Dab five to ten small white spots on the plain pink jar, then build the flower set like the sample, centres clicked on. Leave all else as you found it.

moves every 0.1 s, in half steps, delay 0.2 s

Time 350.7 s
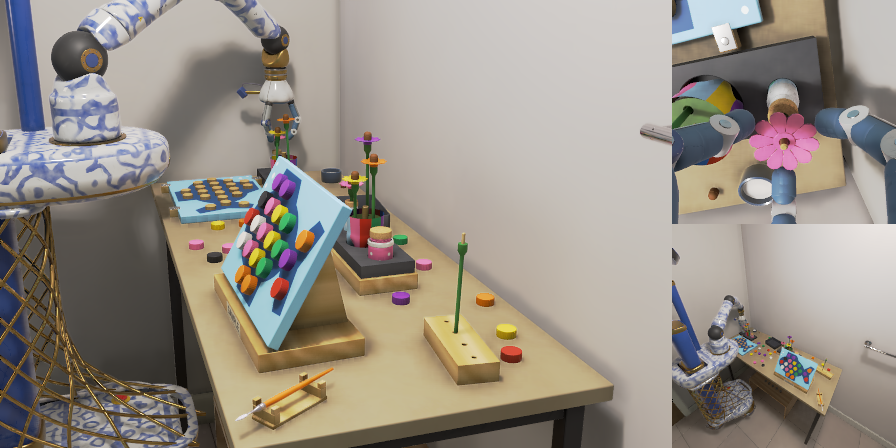C517 R463600777500600502543499590046t500469646i527516647m474515647e421496720

Rt500496500
Ri502501500
hold
Rm499500500
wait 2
R502476500
R506452501t500502500i497498500m502499500
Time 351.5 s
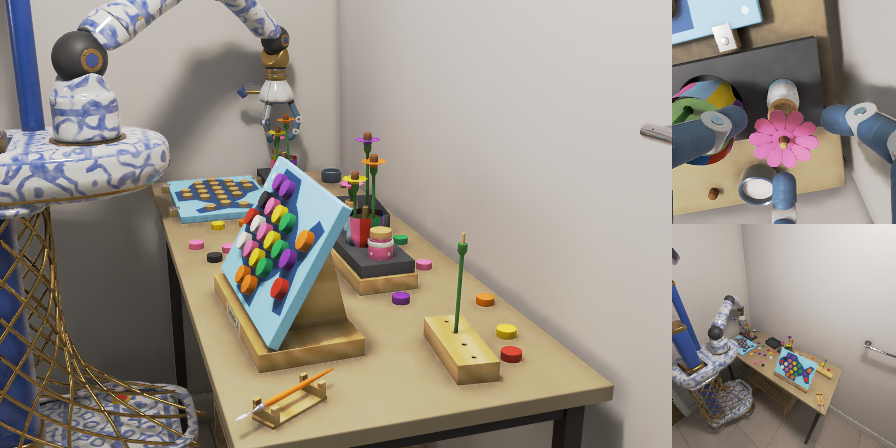C517 R463600777500600502543499590056t500464646i531518647m469518647e421496720

R525432507t500508500i492496500m507496500
R548426514t500511500i489494500m510494500
R567434515500504502500t500511500i489494500m510494500
R578454511500508500500t500511500i490494500m510494500
R575494490500518498500t500503499i496497498m504498498
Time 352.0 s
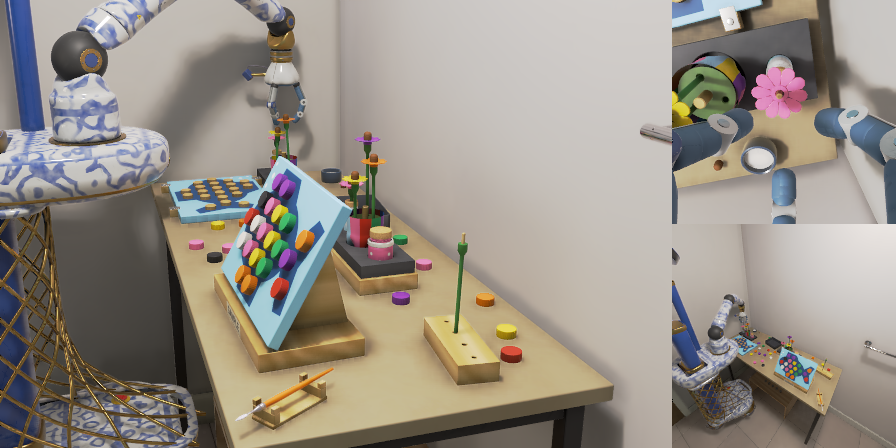C517 R468587778500600502543498590043t500471646i525515647m474515647e421494719

R568530468500530498500t500501500i498499500m502499500
R559546458502534498500t500500501i499499500m501500500
R552552454502534498500t500503499i496498499m504498499
R548556453500536498500t500501500i499499500m501499500
R546558453502536498500t500501500i499499500m501499500
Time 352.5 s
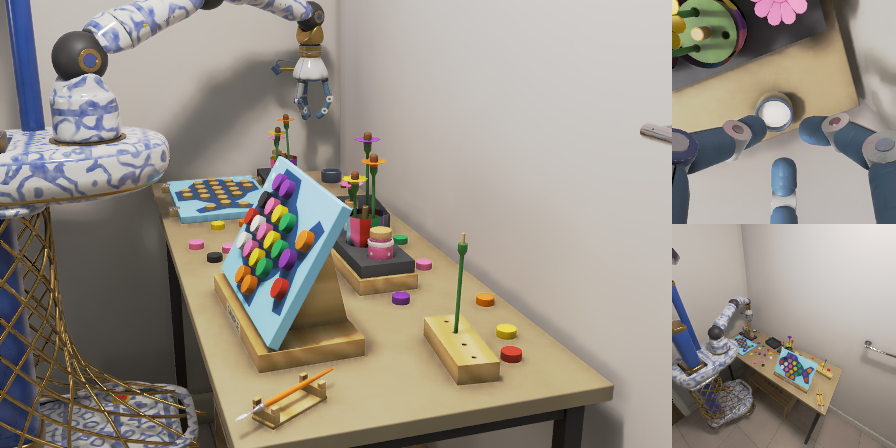C517 R487587774501600502561498580026t500478646i517510647m482511646e429505718

R544558452502536498500t500502499i498499499m502499499
R542558452502534498500t500499500i500500501m499500500
R542558452502534498500t500502499i497498499m503498499
R540554456502532498500
R533544463502526498500
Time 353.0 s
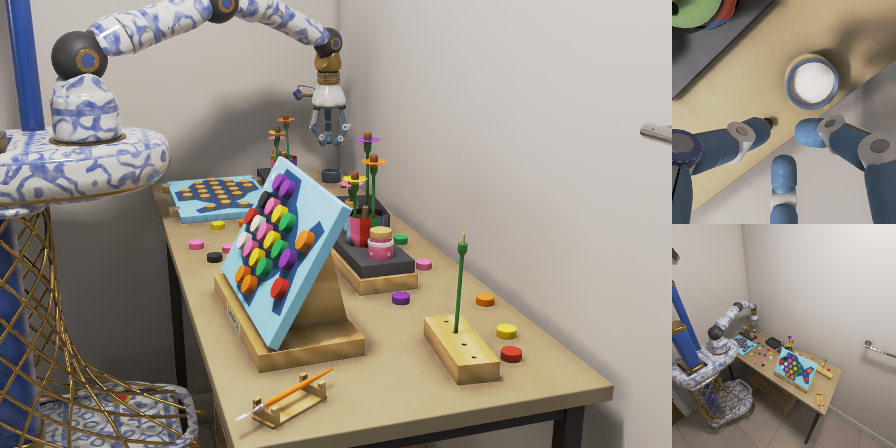C517 R500603761502600503583496555020t500481646i515508646m484509645e436513714

R523530475500518498500t500500501i502501501m499501501
R510514486500510498500i499500500m500500501
Rt500501500m501500500
R500500500t500500501i502501501m499501501
hold
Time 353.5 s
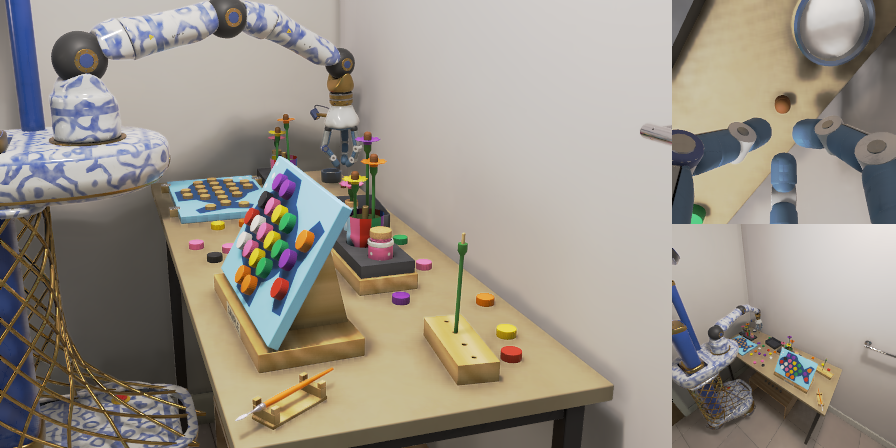C517 R507613752504600503593495536018t500481646i513508646m485508646e440520712

hold
R498520500
R498542500
R500550502
R500546502
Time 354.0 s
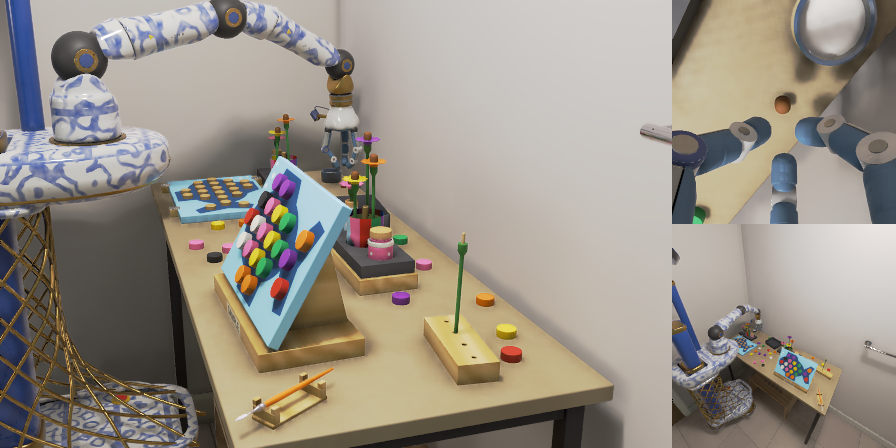C517 R507616752504600503593495536020t500481647i515509647m485509647e440523712

R500540502
R500534500
R500520500
hold
R502506500
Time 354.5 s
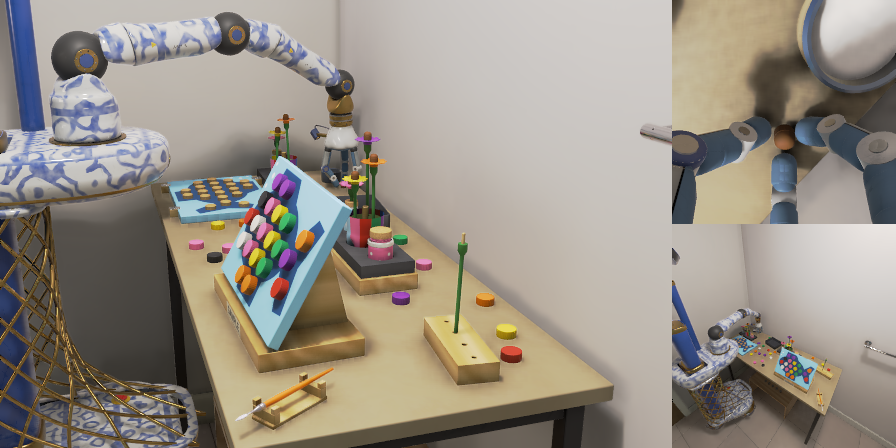C517 R507627753504600503593495536020t500482647i515509647m485509647e441530713

hold
hold
R500504500
R500500500t500503500i497498500m502498500
Rt500505500i495497500m504497500
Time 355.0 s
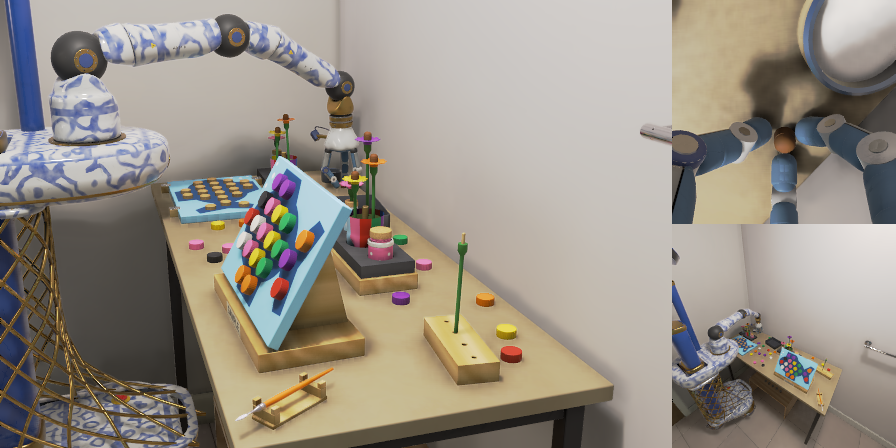C517 R507627753504600503593495536020t500482647i515509647m485509647e441531713

Rt500505500
Rt500505500i495497500m505497500
Rt500501499i497499499m502499499
Rt500506497i491495495m508496496
Rt500510494i486492490m514492491
Rt500513493i483490489m517491489
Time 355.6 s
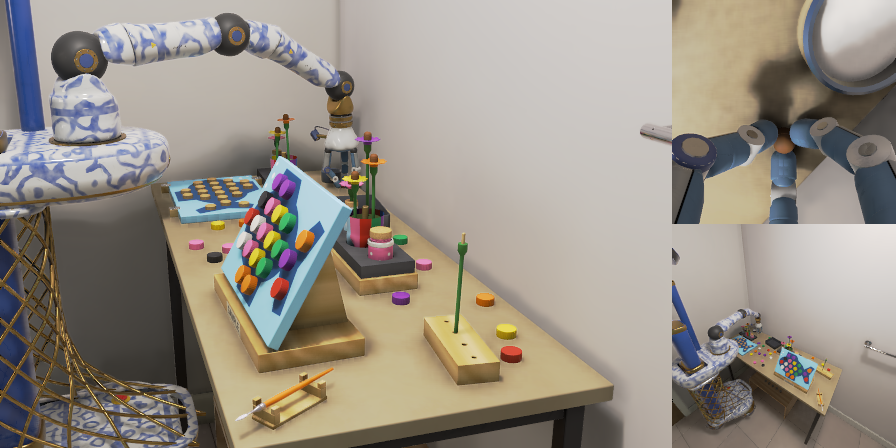C517 R507627753504600503593495536012t500486647i512507648m488507647e441530713

Ri484491490
Ri485492491
hold
hold
R500474500
R500446500
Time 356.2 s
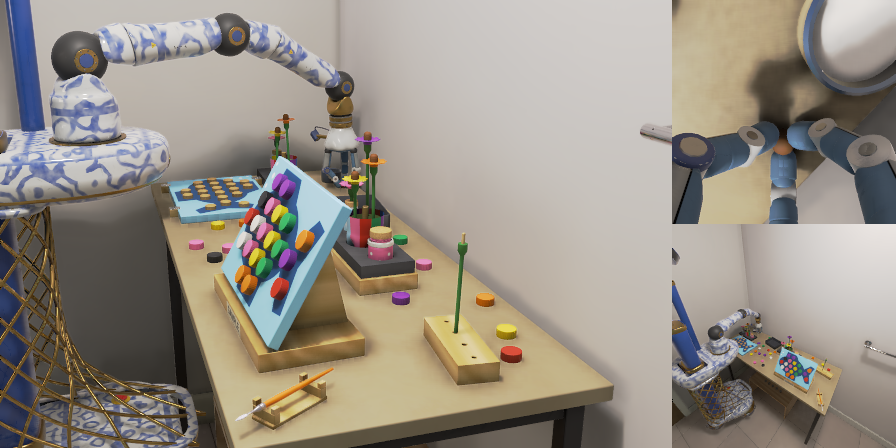C517 R507627753504600503593495536009t500487646i510505646m489506646e441530713

R500418500
R500400500
R500392502
R499392504500498502500
R495394509500496502500
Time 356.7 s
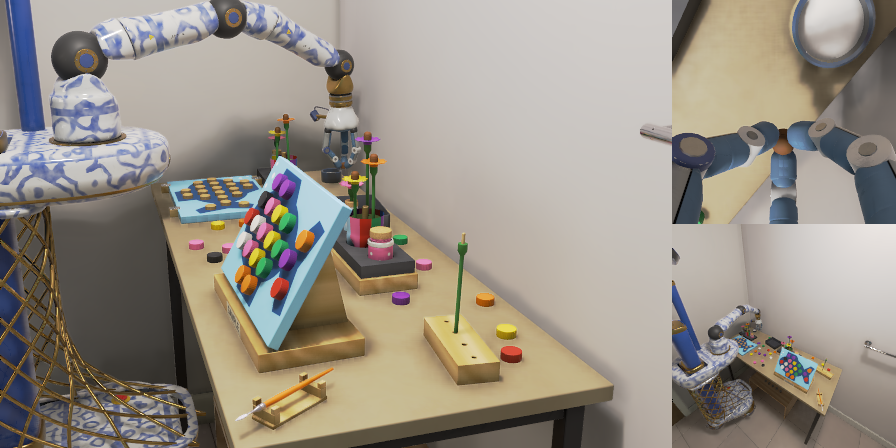C517 R507611753505600503593494536009t500487646i510505646m489506646e440518712

R488402518500492500500
R467440541498480500500
R444482560498470500500m515491490
R424500565500468500500
R411500555500468502500
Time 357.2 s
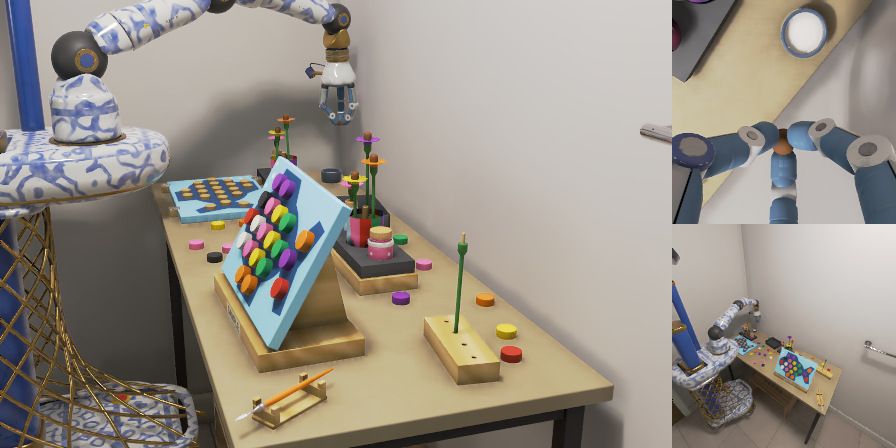C517 R504586758504600503590495544009t500487646i510505646m489506646e435506712

R403498544500470502500
R400500536500474500500
R397500530500478500500
R403500526500480502500
R428510516500486502500
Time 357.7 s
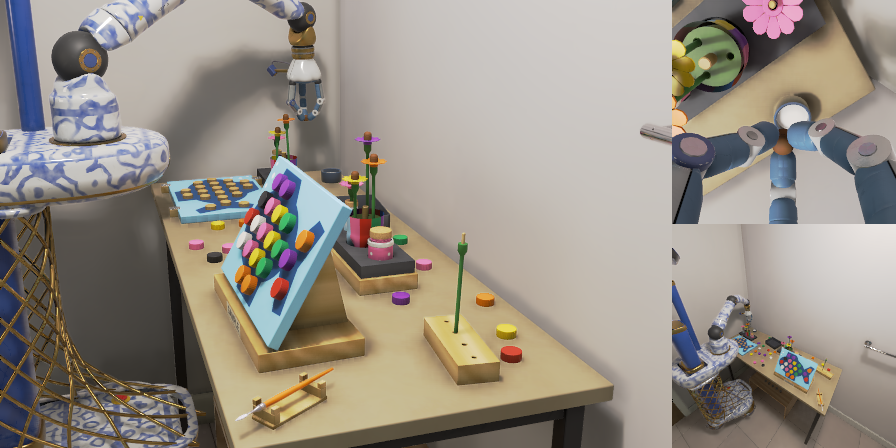C517 R477586773504600504572494569009t500487646i510505646m488506646e421491716

R455520508500492500500
R478516503500496500500
hold
hold
hold
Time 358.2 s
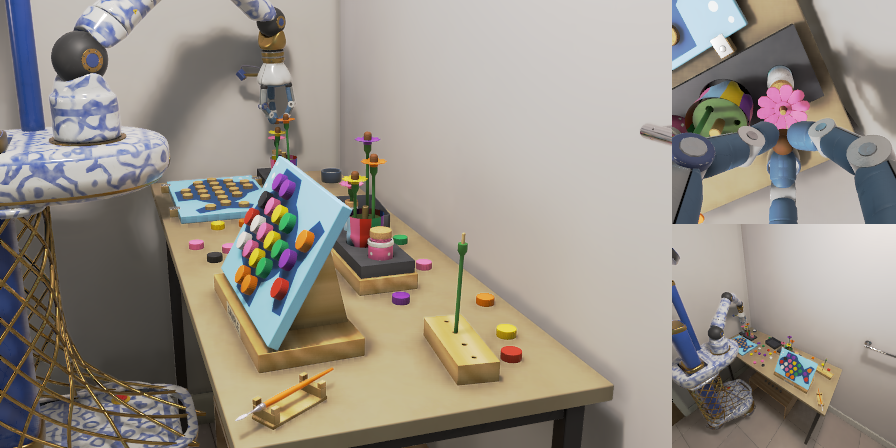C517 R462589776503600505565494575009t500487646i510505646m488506646e416487717

R498514502
R498528502
R498530502
R498522500
R498516500
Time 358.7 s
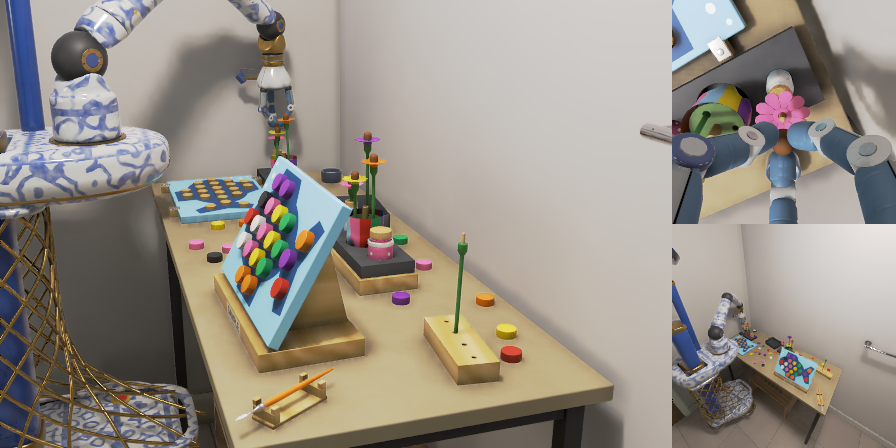C517 R462592777503600505565495575009t500487646i510505646m488506646e417489718

R500516500
R500516500
R500514500
R500508500
hold
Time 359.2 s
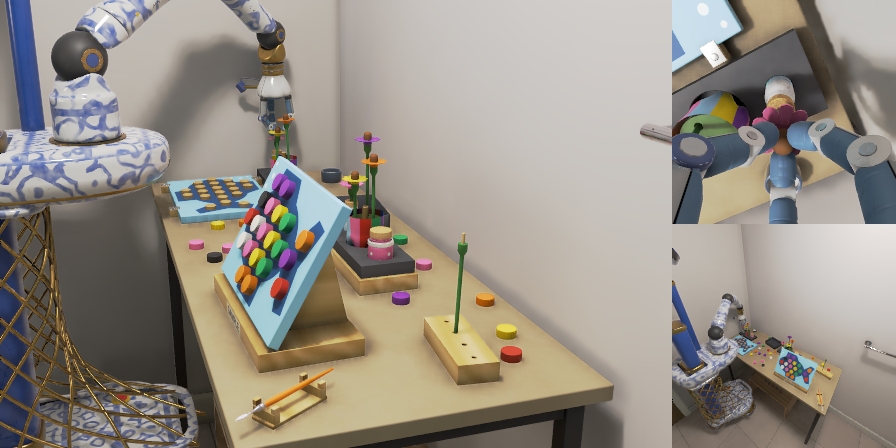C517 R462597777503600505565495575009t500487646i510505646m488506646e418491720

hold
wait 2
Rt500509496i489494494m512493494
Rt500503499i496498498m504497498
Rt500499500i501500500m499500500
Rt500499500i501501500m499501500
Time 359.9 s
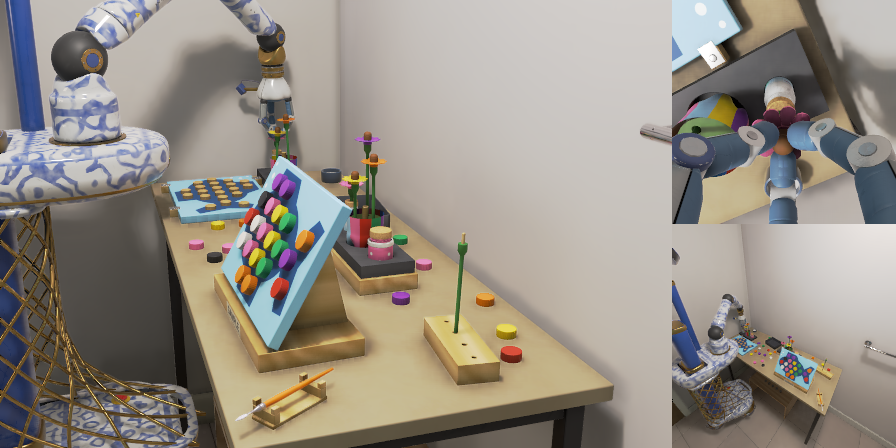C517 R462598777503600505565494575009t500487646i510506646m488506646e418492720

Rt500498500i501501500m499501500
Rt500498499i502501499m498501499
Rt500496499i503502499m497502499
hold
Rt500498500i503502500m498501500
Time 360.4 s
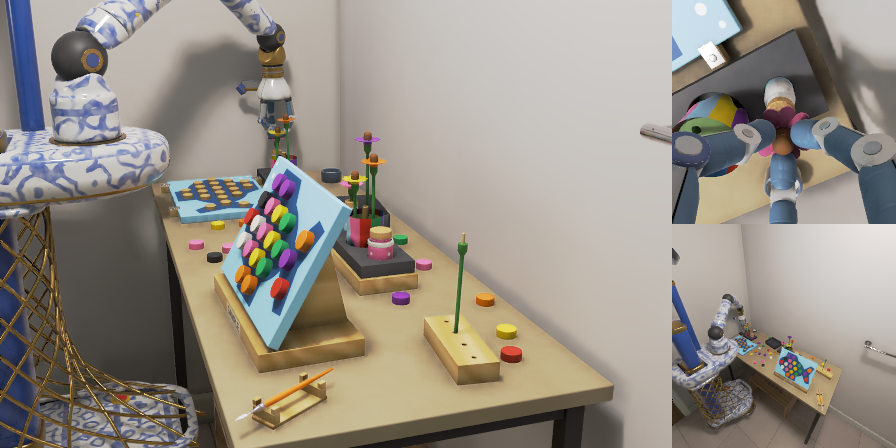C517 R462598777503600505565495575015t500484646i513507646m486507646e418492720

Rt500499501m499501501
Rt500499501i502501501
hold
hold
hold
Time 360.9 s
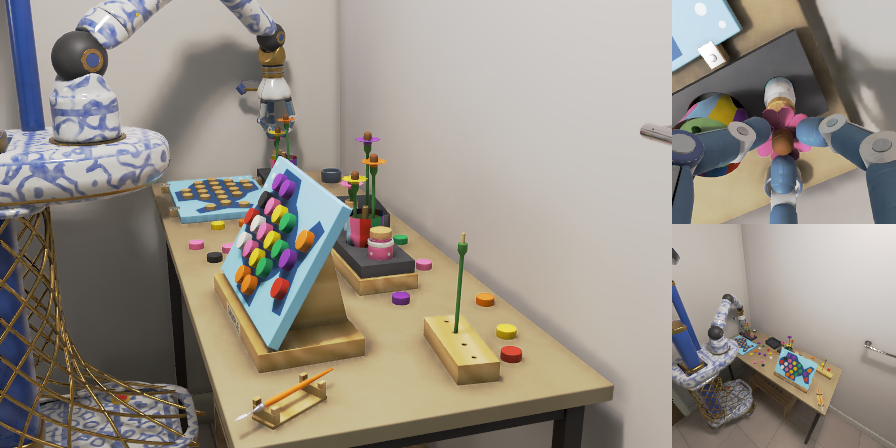C517 R462598777503600505565494575022t500481646i516509646m484509646e418492720

hold
hold
hold
hold
hold
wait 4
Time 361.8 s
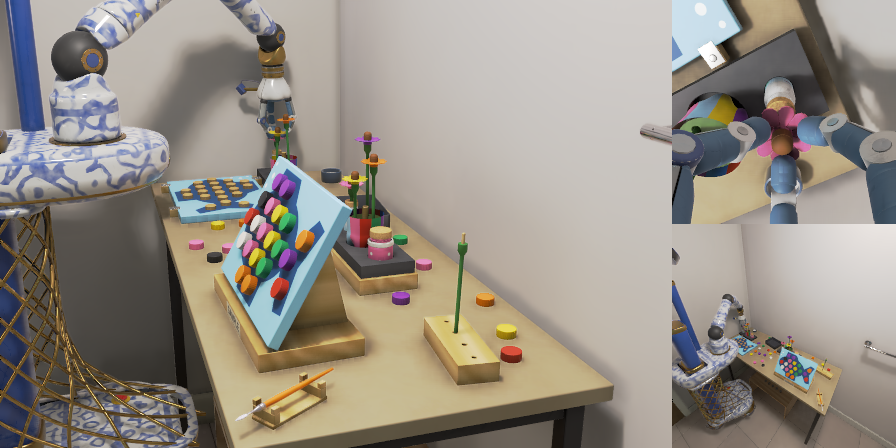C517 R462598777503600505565495575022t500481646i517509647m484509646e418492720

hold
R500482498
R501470496t500502500i498499500m502499500
R500478498t500504500i496498500m504498500
R500492500t500505500m504498500
Rt500504500i495498500m504498500
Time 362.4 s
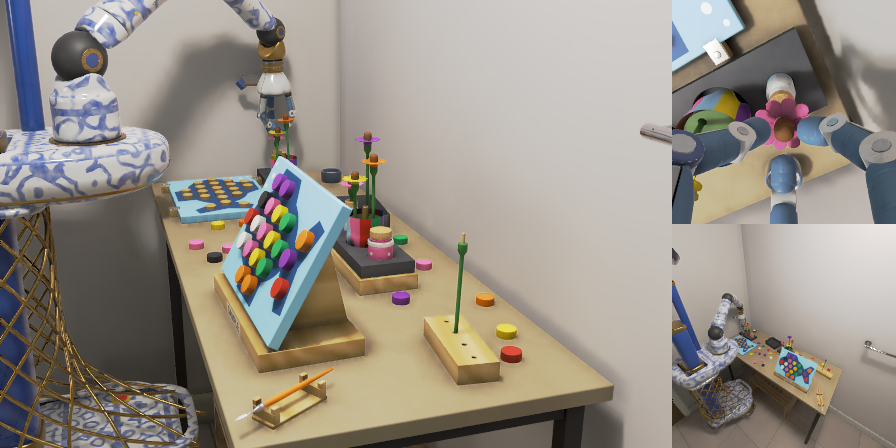C517 R462594776503600505565494575021t500482646i516509647m484509647e417490719

Rt500505500i495497500m504498500
Rt500504500m504498500
Rt500505500i495497500m504497500
Rt500505500i495497500m504497500
Rt500505500i495497500m505497500
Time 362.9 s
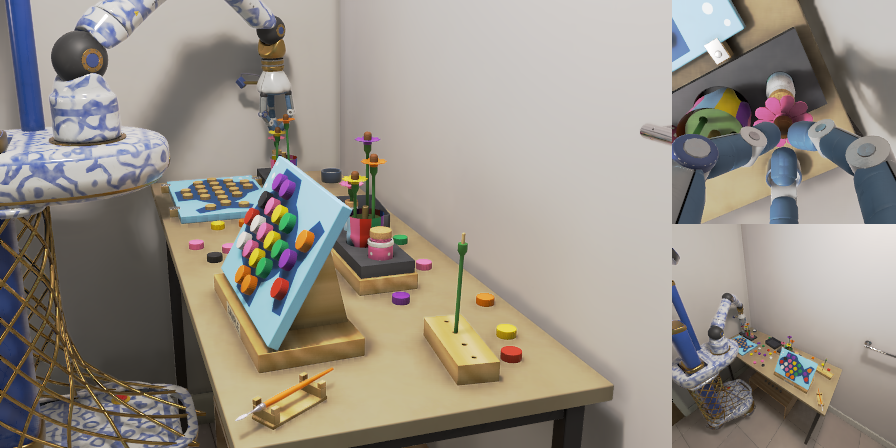C517 R462594777503600505565494575007t500489646i510506647m490506647e417490719

Rt500505500i496497500m505498500
R500502500t500503499i495497498m504498498
R500508500t500505497i493496496m506496496
R500516500t500506497i492495495m507496496
R500518500i493496496
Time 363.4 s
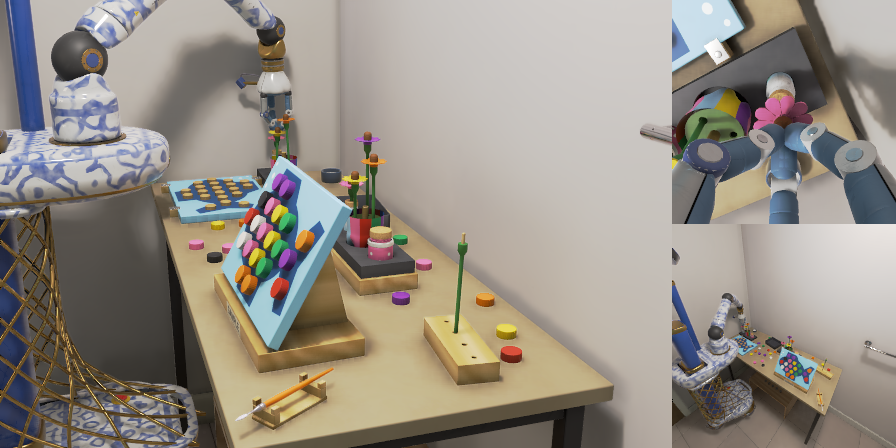C517 R462594777503600505565495575000t500493647i507504648m493504648e417490719

R500520498t500508497i490494495m509495495
R500522498498500500500
hold
hold
hold
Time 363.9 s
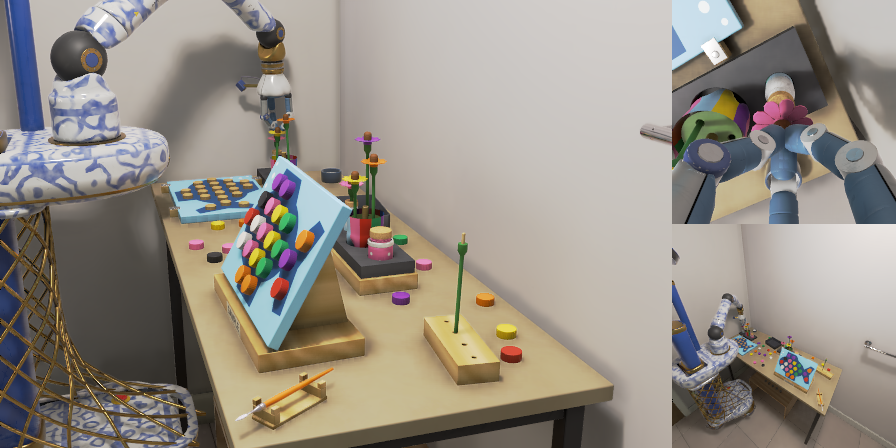C517 R462596777503600505565494575000t500494647i506504648m493504647e418491719

R500498498
R499472496t500506497i491494495
R506440483t500502498i496497496m504498497
R511418462t500492499i505502498m495503499
R518422441t500487500i512506499m489506500
R524430424t500487500i512506500m489506500
